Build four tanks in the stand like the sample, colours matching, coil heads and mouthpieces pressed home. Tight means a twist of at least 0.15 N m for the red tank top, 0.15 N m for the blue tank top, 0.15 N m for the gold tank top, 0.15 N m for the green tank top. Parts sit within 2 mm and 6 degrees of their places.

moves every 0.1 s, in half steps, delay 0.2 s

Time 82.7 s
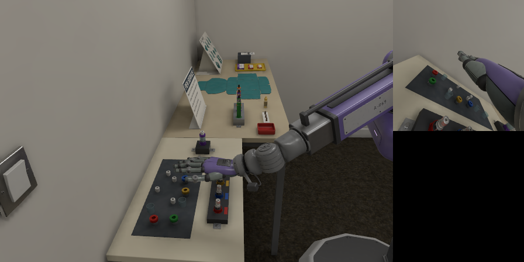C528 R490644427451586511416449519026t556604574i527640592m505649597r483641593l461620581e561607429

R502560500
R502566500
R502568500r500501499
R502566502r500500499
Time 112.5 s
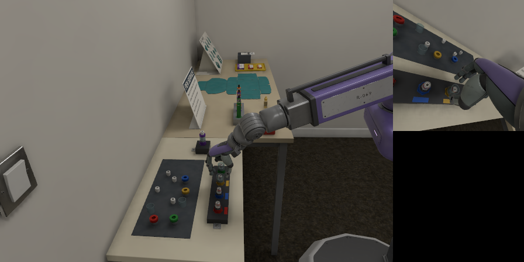C528 R505653461500600501414499552038t515521622i524573623m506574623r492529572l482532561e556598453

R404498455r500501503
R389500447
R380498442
R378496440498500500500l500500501
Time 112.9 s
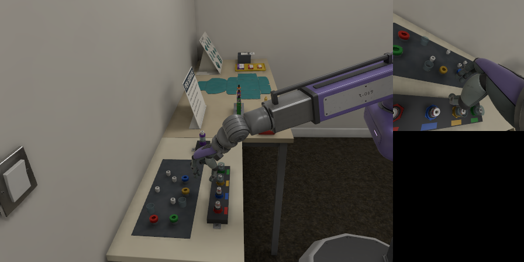C528 R487652452500600501415500552040t515520622i524575623m506574623r491531578l482532569e537597445

R380498442
R382500442
R395510450
R412520458
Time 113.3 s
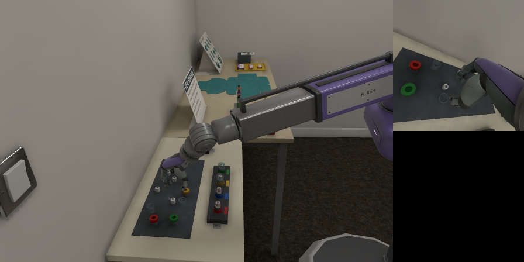C528 R465652442501600501415501552040t515520622i524575623m506574623r491531578l482532570e518597437

R441528471
R464526482498498502500
R485514492
hold
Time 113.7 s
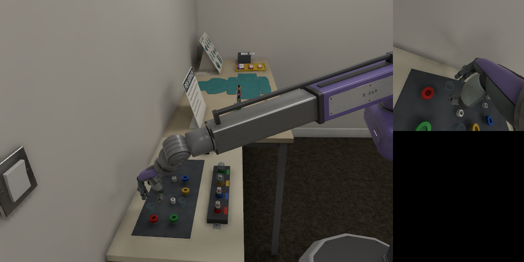C528 R449657434501600501415501552040t515520622i524575623m506574623r491531578l482532570e499601429

hold
R504498502
hold
hold
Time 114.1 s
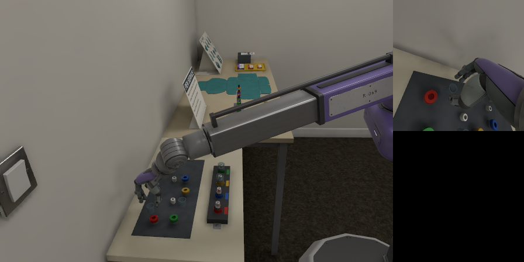C528 R447658434501600500414501551040t515520622i524575623m506574623r491531578l482532570e497603429

hold
R502506500t500503500i500497500m501496500
R502516500t500505500i500495500m501494500
R502522500
R502520502t500504500i500495500m500494500
R502514502t500504500i500496500m500494500
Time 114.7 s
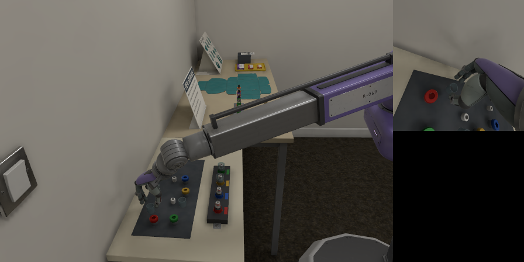C528 R447660434501600500414501551034t515522622i524573623m507571623r491531578l482532570e497605429

R502508502t500504500i500495500m500494500
R502504500t500504500i500495500m500494500
Rt500499500i500495500m500499500
Ri500495500
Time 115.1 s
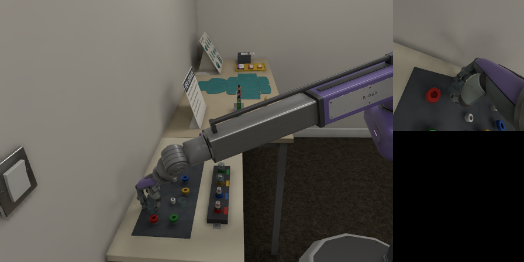C528 R447664434500600500414501551023t515527622i524566623m507564623r491531578l482532570e497608429

Ri500497500
Rt500508499i500499500m499495499r500500499
Rt501513497i499498500m499493498r500499496l501499497
Rt501509498i500499500m500495499
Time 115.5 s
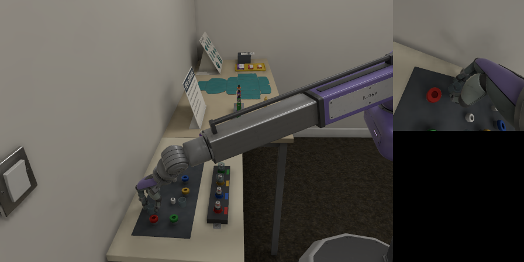C528 R447664434500600500414501551022t515525622i524562623m507563623r491531578l482532570e497608429

Rt501508498i499498500m500495498r500499496l502499496
Rt501509497i499497499m500494497r500499496l502500496
R504492502t500510497i499496499r500499496l502500496
R508484501r500499496l501499496
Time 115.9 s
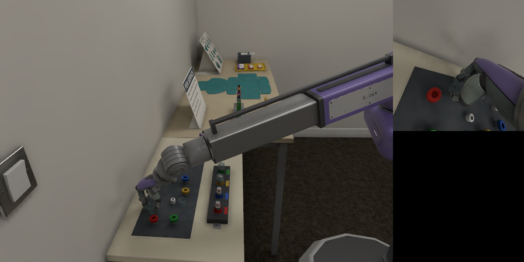C528 R447664434500600500414501551019t515528622i524563623m506562624r491530575l483531567e497608429

R520466500r500499496l500499496
R539446496r500499496
R565436493r500499496l500500498
R592440490r500499496l501501498
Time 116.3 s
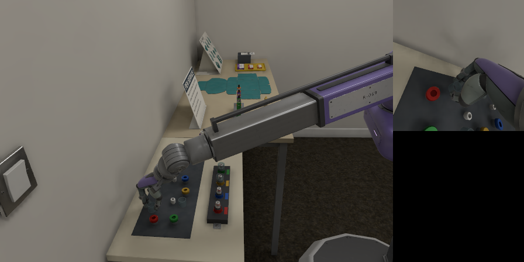C528 R450660434501600500414501551019t515528622i523563623m506562623r492529570l484530561e501603429

R612456488t501511497m500493498r500500496
R622474488t501513496i500495499m500492497l500501498
R630488486t501514496i499494499r500500497
R630496488r500500497
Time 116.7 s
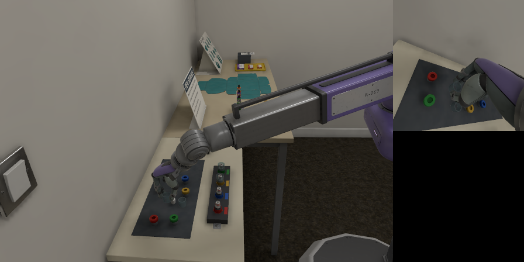C528 R465651432500600500414500551019t515528622i523563623m506562623r492528567l484531558e515596427

R622498488
R606498490
R583500491
R557500496
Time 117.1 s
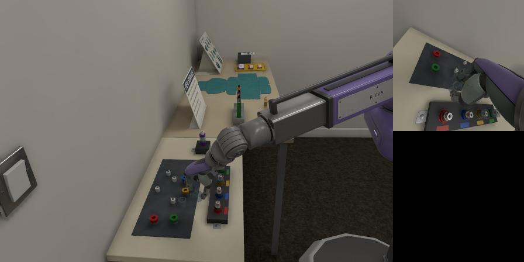C528 R492649428500600500414500551019t515528622i523562623m507562623r492528565l483531556e544594425

R530500497
hold
R504498502
hold
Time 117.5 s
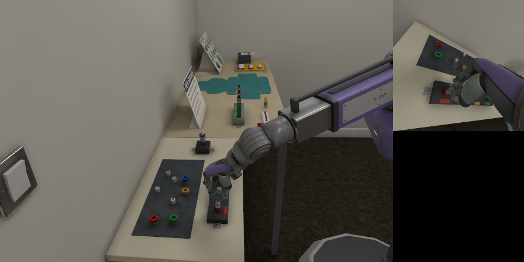C528 R502649427500600500414500551019t515528622i523562623m507562623r492528565l483531556e551594425

R502498502
hold
hold
R500512502500500502500
R500524504500500504500
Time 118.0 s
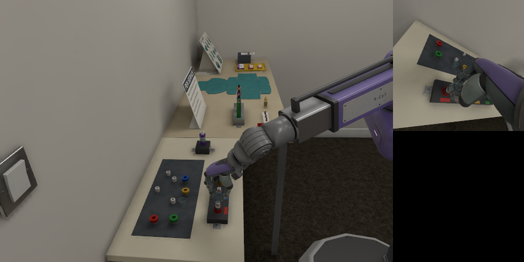C528 R502650427500600500414500551019t515528622i523562623m507562623r492528565l483531556e551594425

R500528504500500504500
R500524504
R500518502
R500514502
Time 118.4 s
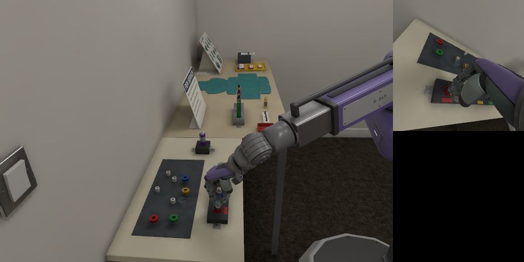C528 R502654427499600500414499551019t515528622i523562623m507562623r492528565l483531556e551598425

R502510500
R502508500
hold
R502500502
